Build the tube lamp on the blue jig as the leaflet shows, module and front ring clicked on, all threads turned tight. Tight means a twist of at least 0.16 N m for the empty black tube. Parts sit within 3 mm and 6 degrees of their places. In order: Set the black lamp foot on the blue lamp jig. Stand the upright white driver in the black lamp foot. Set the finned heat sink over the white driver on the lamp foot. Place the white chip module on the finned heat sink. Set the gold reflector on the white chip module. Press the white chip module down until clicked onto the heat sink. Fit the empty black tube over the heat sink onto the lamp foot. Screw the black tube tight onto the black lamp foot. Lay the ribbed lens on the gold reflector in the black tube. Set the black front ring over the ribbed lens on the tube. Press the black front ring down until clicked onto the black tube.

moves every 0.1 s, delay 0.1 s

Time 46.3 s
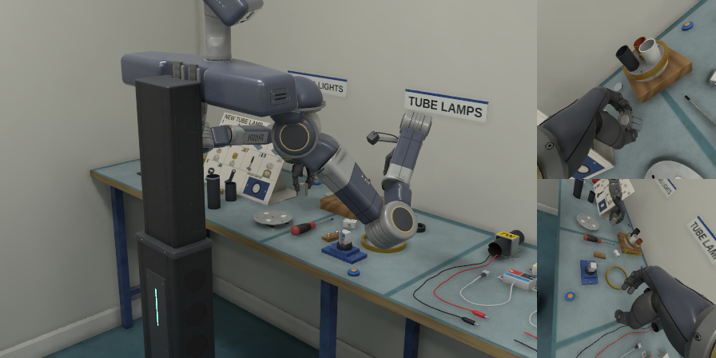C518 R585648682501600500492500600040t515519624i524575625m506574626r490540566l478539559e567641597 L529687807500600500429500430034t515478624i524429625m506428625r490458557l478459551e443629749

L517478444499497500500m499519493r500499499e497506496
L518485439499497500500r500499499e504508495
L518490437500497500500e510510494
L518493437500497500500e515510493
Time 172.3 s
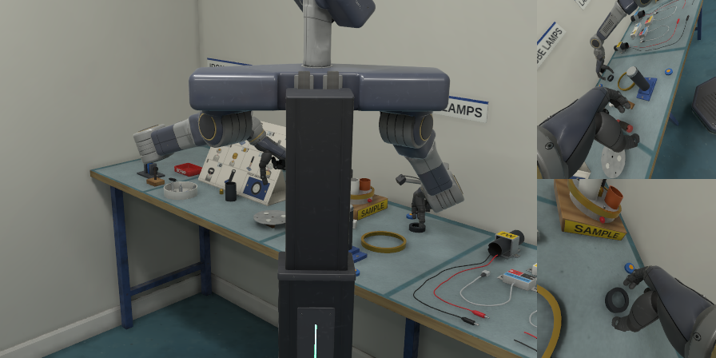C518 R624704766500600500502500600066t515506625i523588626m506588625r490540566l478539559e613643663 L505657727500600500400500495052t515487624i524419625m506420625r490460566l479461560e422614677

hold
hold
R499505502
R499511504499500499500
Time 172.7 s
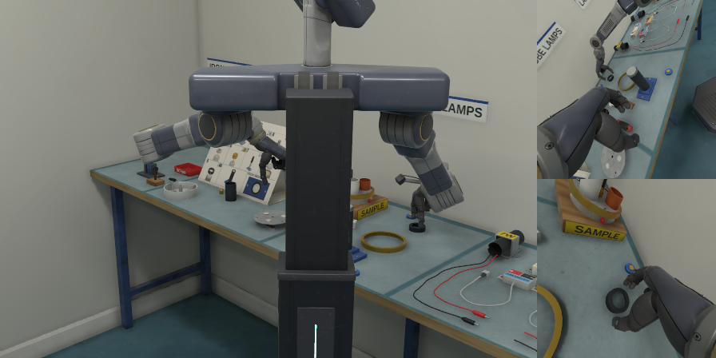C518 R623704766500600501502499600066t515506625i523588626m506588625r490540566l478539559e613644663 L505657727500600500400500495052t515487624i524419625m506420625r490460566l479461560e422614677

R499512502
R499511500
R499506499
R500501499
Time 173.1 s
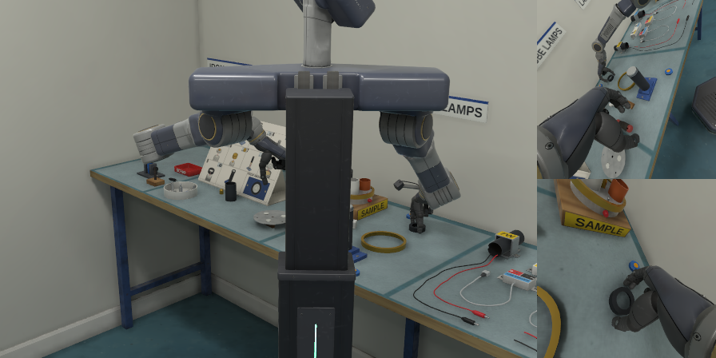C518 R623710767500600499502501600066t515506625i523588626m506588625r490540566l478539559e612642666 L505657727500600500400500495052t515487624i524419625m506420625r490460566l479461560e422614677

R500499498
Rt500504500i500497500m500496500
Rt500511500i500490500m500488500
Rt500511500i500490500m500488500
Rt500511500i500489500m500488500
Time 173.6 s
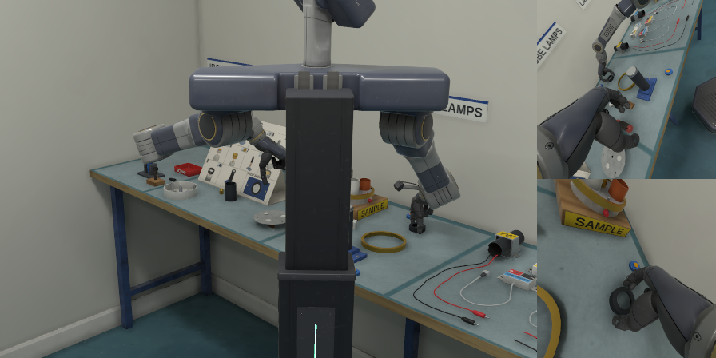C518 R623710767500600500502500600063t515508625i523586626m506586625r490540566l478539559e611642666 L505657727500600500400500495052t515487624i524419625m506420625r490460566l479461560e422614677

Rt500502499i500499499m500498499
Rt501514498i500496499m500494498r500500498l501500499
Rt501526495i499491498m499490496r500500497l501500497
Rt502529494i499488498m499487496
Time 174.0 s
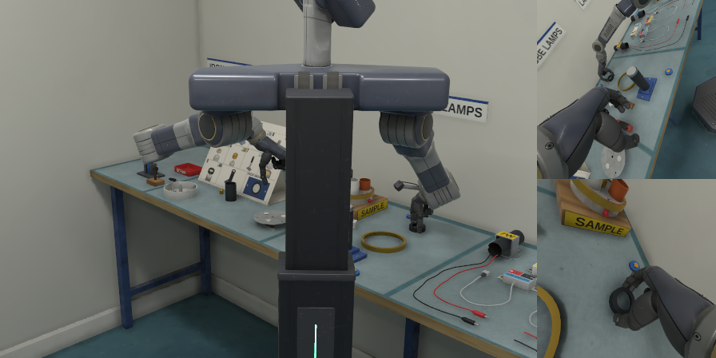C518 R623710767500600500502500600050t516513624i524578625m507578625r490541566l478539559e611642666 L505657727500600500400500495052t515487624i524419625m506420625r490460566l479461560e422614677

Rt501529493i499485498m499484496r500500497
Rr500500497l501500498
Rl501501498
Rm500484496r500500497l500501498
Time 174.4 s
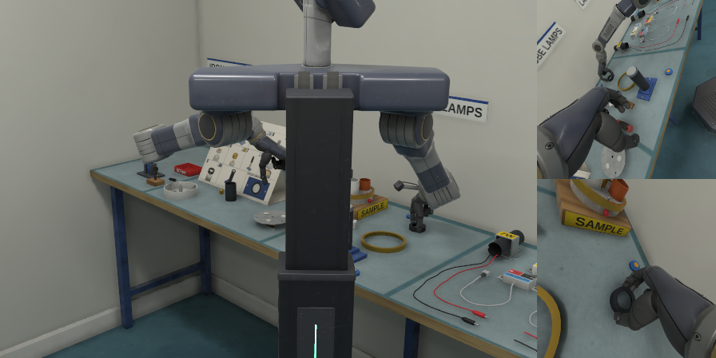C518 R623710767500600499502500600047t515516624i524578625m506578625r490540562l479539556e611642666 L505657727500600500400500495052t515487624i524419625m506420625r490460566l479461560e422614677

hold
R500496499t502529493r500501497l500500498
R499481499
R497465497500499500500r500501498l500501498e510499492
